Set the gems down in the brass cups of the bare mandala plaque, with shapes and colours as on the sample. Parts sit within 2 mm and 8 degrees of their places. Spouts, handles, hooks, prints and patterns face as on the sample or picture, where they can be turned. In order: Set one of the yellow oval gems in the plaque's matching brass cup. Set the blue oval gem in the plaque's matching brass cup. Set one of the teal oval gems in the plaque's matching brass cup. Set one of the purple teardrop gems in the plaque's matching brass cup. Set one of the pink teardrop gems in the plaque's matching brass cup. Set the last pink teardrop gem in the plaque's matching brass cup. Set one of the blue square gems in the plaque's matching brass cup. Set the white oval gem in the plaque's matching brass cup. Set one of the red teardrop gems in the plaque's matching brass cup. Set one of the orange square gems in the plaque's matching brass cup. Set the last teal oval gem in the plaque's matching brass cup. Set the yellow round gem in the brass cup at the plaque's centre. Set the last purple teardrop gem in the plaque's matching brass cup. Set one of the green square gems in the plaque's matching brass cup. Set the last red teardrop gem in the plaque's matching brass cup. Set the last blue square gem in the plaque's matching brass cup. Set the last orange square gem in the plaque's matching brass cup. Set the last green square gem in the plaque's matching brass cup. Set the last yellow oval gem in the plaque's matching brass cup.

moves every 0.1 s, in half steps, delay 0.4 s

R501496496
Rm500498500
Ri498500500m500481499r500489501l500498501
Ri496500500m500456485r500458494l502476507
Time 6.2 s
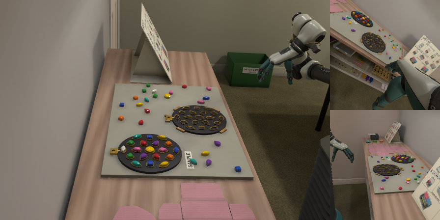C529 R618645576500600500400500503096t515488623i521606624m504606625r487607622l472604602e662648630

Ri495500500m502444462r502436467l506446496
Rm502457456r503448447l507438468
Ri498500500m502481467r502476454l504461454
Rr501496475l502487462
Rm500499493r500500493l500501484
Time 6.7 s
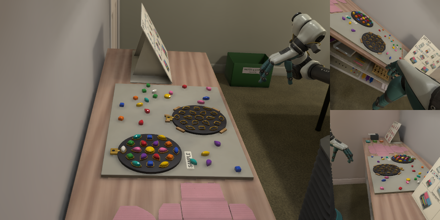C529 R618645576500600500400500503087t515488623i518605624m504574618r487579621l473591608e662648630

Rm500500496l501500495
Rr500500498
Rl500500498e515494506
Re523488507
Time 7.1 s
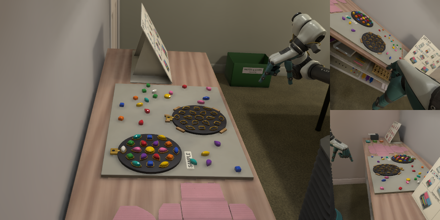C529 R618645576500600500400500503072t515488623i516605624m506544578r490540569l478539563e662648630

Rl500500499e531482510
R501498496e537476511
R501498496e545470512
Re551462513
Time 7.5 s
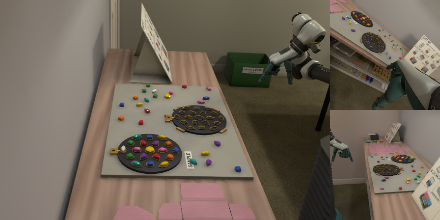C529 R618645576500600500400500503072t515488623i516605624m506544575r490540566l478539560e663648630

Re555454513
Re561444514
Re565434513
Re565422511
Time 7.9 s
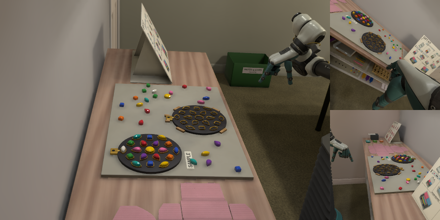C529 R618645576500600500400500503072t515488623i516605624m506544575r490540566l478539560e668644632

Re565410509
Re562398506
R499498494e554390503
Re544392500
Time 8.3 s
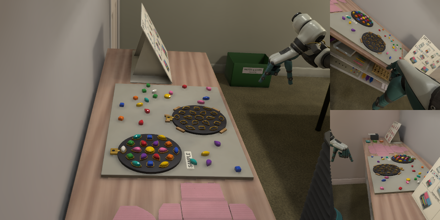C529 R618645576500600500400500503072t515488623i516605624m506544575r490540566l478539560e679634634

Re527418498
Re510458499
Re502484502
Re499492504
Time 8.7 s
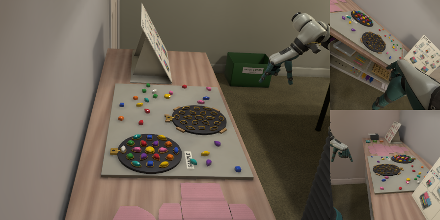C529 R619645576500600500400500503072t515488623i516605624m506544575r490540566l478539560e691615636

Re496504503
Re498504502
Re498502502
Re500500502
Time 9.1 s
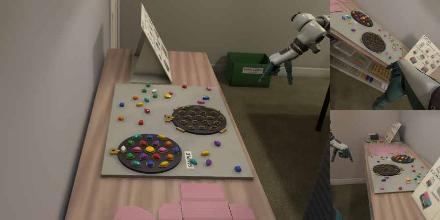C529 R618645576500600500400500503072t515488623i516605624m506544575r490540566l478539560e695604635

Re502500500
Re502500500
Re502500498
Re502498498
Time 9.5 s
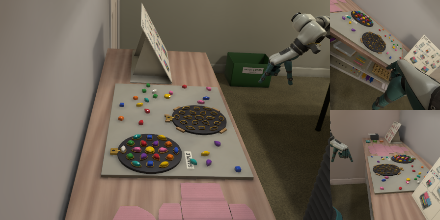C529 R618645576500600500400500503072t515488623i516605624m506544575r490540566l478539560e694605636

Re502500498
Re504502497
Re507504495
Re509504493
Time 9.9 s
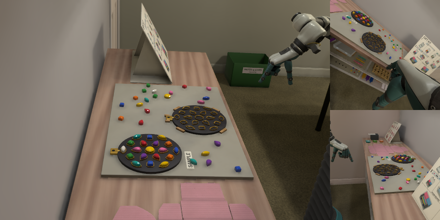C529 R618645576500600500400500503072t515488623i516605624m506544575r490540566l478539560e694606636

Re511502491
Re513500490
Re515500490
Re516498488
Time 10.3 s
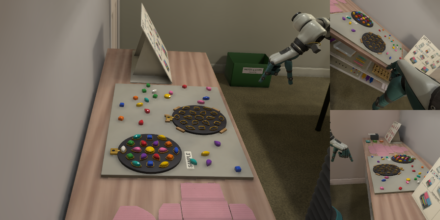C529 R618645576500600499400500503072t515488623i516605624m506544575r490540566l478539560e695607635

R501496496e516496488
Re518494488
Re518494486
Re520494485
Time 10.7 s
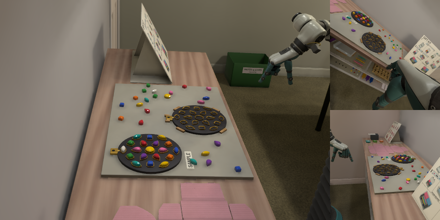C529 R618645576500600499400500503072t515488623i516605624m506544575r490540566l478539560e697608633

Re521492483
Re522492483
Re523490481
Re523488481
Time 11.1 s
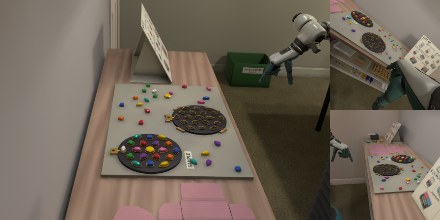C529 R618645576500600500400500503072t515488623i516605624m506544575r490540566l478539560e699609630

Re523488481
Re521486481
Re521486481
Re521484481
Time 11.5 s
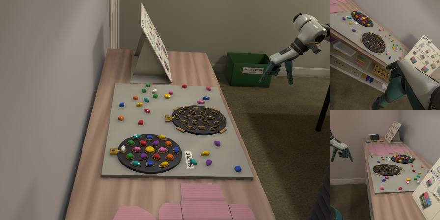C529 R618645576500600499400500503072t515488623i516605624m506544575r490540566l478539560e703609626

Re521482481
R500496498e519482478
Re519482480
Re514484484
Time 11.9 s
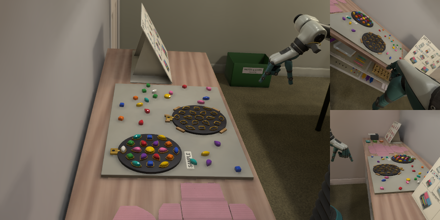C529 R618645576500600500400500503072t515488623i516605624m506544575r490540566l478539560e707607621

Re512486487
Re509488491
Re507488493
Re507490495
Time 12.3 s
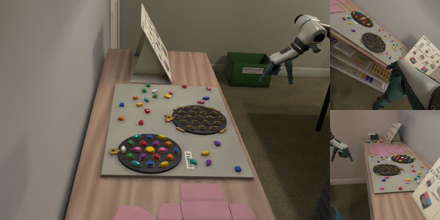C529 R618645576500600500400500503072t515488623i516605624m506544575r490540566l478539560e711605616

Re507490495
hold
Re504492499
hold
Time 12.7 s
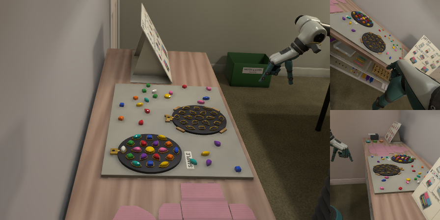C529 R618645576500600500400500503072t515488623i516605624m506544575r490540566l478539560e713603613

hold
hold
hold
hold
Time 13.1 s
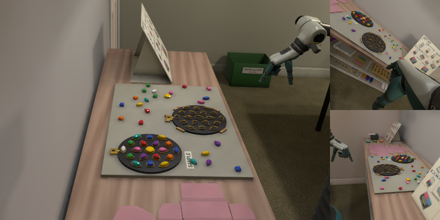C529 R618645576500600500400500503072t515488623i516605624m506544575r490540566l478539560e713602612

R482484483t500508501i499493501
R470474470t500512501i499489501
R473478472t500514501i500488501
R488488486t500513500i500487500
Rt500513500i500487500
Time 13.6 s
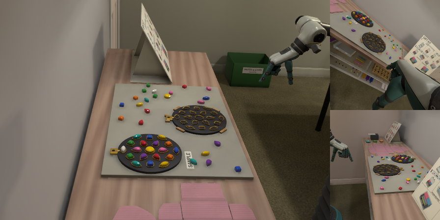C529 R618645576500600500400500503072t515488623i516605624m506544575r490540566l478539560e714602612

Rt500513500i500487500
Rt500513500i500487500
Rt500511500i500488500
Rt500509500i500489500
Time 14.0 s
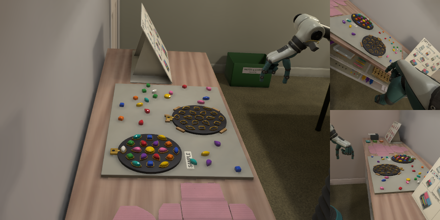C529 R614642572500600500400500503047t515504624i515589625m506544575r490540566l478539560e709607606

R499494494t500508500i500495500
Rt500502500i500496500
Rt500503500
Rt500504499i500493499m500500499
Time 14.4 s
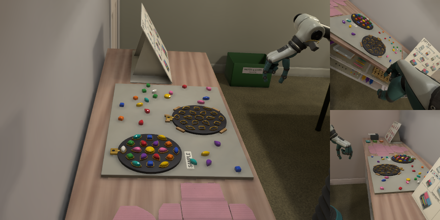C529 R614642572500600500400500503024t515519624i515573625m506544575r490540566l478539560e709607606

Rt500502500i500499500m500500499
Rm501500500
Rm500500501
hold
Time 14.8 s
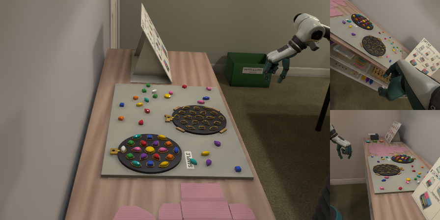C529 R614641572500600500400500503017t515524624i515569625m506544575r490540566l478539560e709607606

R497498496498502502500
R491498493494504503500
R487498488491504505500
R483498488487506506500
R480500485485508508500
R478500485483510508500
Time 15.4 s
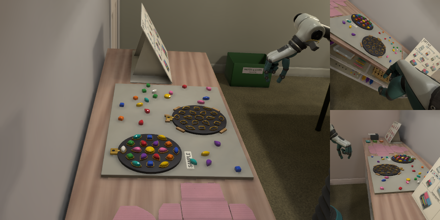C529 R614641571499600499400499503015t515525624i515568625m506544575r490540566l478539560e709607606

R474498480481510509500
R470496480476512511500
R468496480472514512500
R466494481470516514500
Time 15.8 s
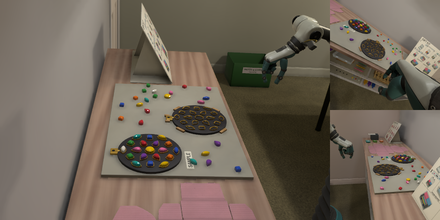C529 R611642569495599491400496508015t515525624i515568625m506544575r490540566l478539560e709608605

R462492481468518516500
R460492481466520516500
R458490480461522517500
R456488484459524519500
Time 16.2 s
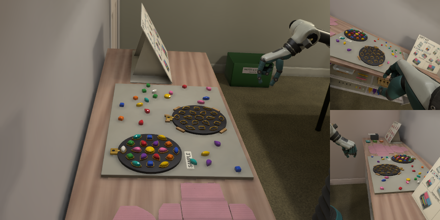C529 R605641565487596476402491517015t515525624i515568625m506544575r490540566l478539560e708610602

R455486488457524518500
R457484492453526518500
R456484496451528520500
R457482502449530521500
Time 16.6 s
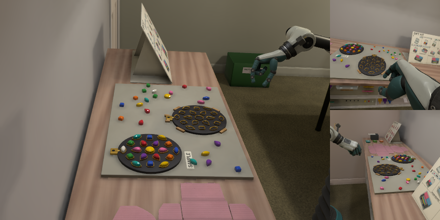C529 R596640561473586457406486532015t515525624i515568625m506544575r490540566l478539560e708613598

R459482507449532521500
R462482513446534523500
R465486520444534525500
R472488529444536525500
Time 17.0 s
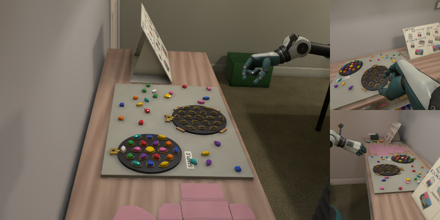C529 R587636559454565440415488552015t515525624i515568625m506544575r490540566l478539560e707616593

R477492535442538525500
R484494540442538527500
R492502545442540527500
R501508551442542528500
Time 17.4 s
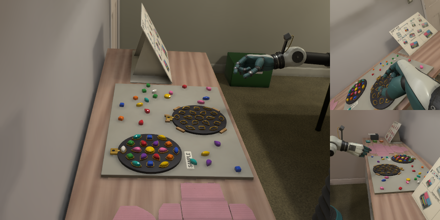C529 R578632562432532434430499572015t515525624i515568625m506544575r490540566l478539560e706620586

R511514554441544530500
R521514555437546534500
R527510556432546539500
R530500559425544548500
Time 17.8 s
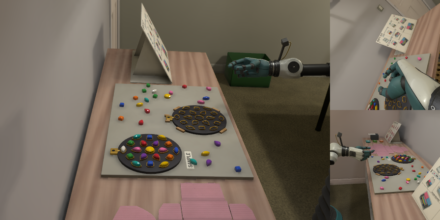C529 R574630571414494449449520583015t515525624i515568625m506544575r490540566l478539560e705623578

R530490559420540556500
R527482554419536560500
R522478547421530564500
R520478543422526566500
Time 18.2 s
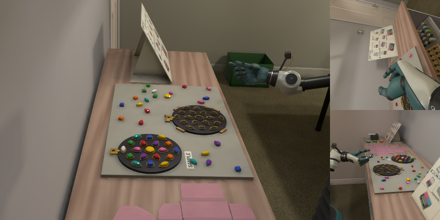C529 R577632583410459486466547582015t515525624i515568625m506544575r490540566l478539560e704625569

R519482537426524569500
R522488533428526571500
R521496527432526572500
R521504521436526572500
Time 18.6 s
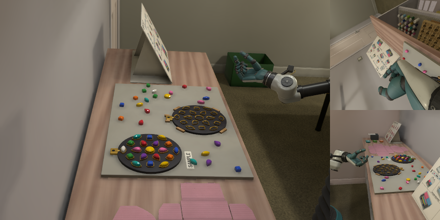C529 R584628597435433537459571558015t515525624i515568625m506544575r490540566l478539560e698625562

R520512515438526572500
R519514509442528573500
R516518500444530571500
R515520494446532571500
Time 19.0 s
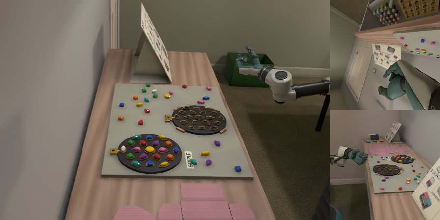C529 R590627605477440577433567532015t515525624i515568625m506544575r490540566l478539560e691625557

R512524487450532570500
R511524481452534568500
R507524477457536567500
R504524472459538563500
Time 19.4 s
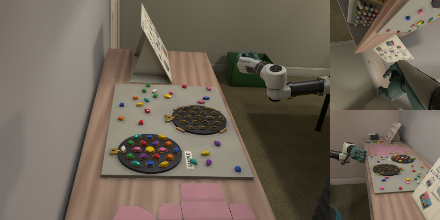C529 R595632608515474595411539525015t515525624i515568625m506544575r490540566l478539560e685623553

R500524470461538561500
R494522467464536558500
R492520467467536554500
R490518466469536552500
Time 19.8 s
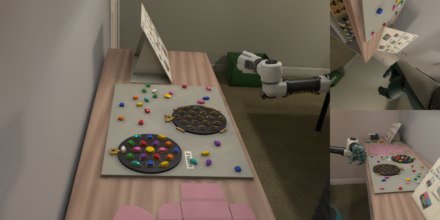C529 R598639605539519590408505539015t515525624i515568625m506544575r490540566l478539560e679621549

R491518464471538549500
R489518464472538547500
R487516464474536543500
R487512464477536539500
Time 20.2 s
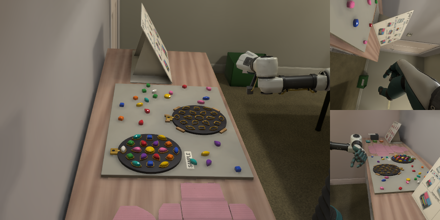C529 R597645599544556570423484562015t515525624i515568625m506544575r490540566l478539560e674618546

R486510466477534535500
R486508468479534534500
R488506468482534530500
R488504468484532528500
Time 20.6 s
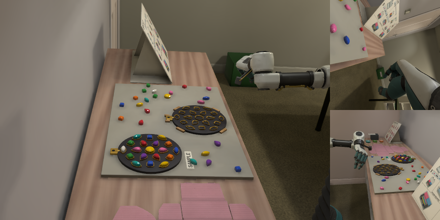C529 R594651591537581546449477582015t515525624i515568625m506544575r490540566l478539560e669616543

R490502470485530524500
R492502471485528522500
R492500473485528520500
R493500475488526517500
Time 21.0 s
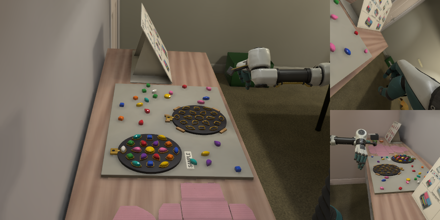C529 R591654584525593526475480595015t515525624i515568625m506544575r490540566l478539560e665613542

R493498477490524515500
R495498479492522513500
R496498481492520511500
R496496483493518509500
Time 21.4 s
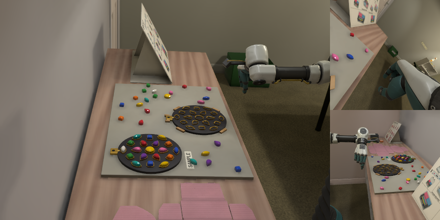C529 R588655578514598512497488599015t515525624i515568625m506544575r490540566l478539560e663611540

R498496486495514509500
R498496488495512507500
R500498488495510505500
R499496492497508504500
